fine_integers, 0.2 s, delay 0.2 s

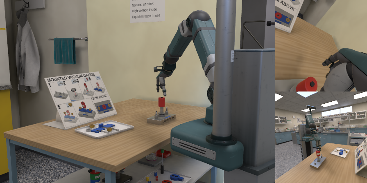R 670 -257 169, 2 -2 -100, 92 -39 2, 70, tips 15 -10 123, 16 105 124, 6 44 79. Base. Camera -584 890 455, 78 -61 -16, -62 -79 -1
66989,-25742,16869,25969,17185,1,6987,1464,-1045,12348,1552,10504,12390,585,4381,7939,0,0,0

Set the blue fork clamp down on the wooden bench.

67102,-24954,16858,25794,17397,-125,5746,1564,424,12412,1537,9400,12557,585,4381,7439,0,0,0
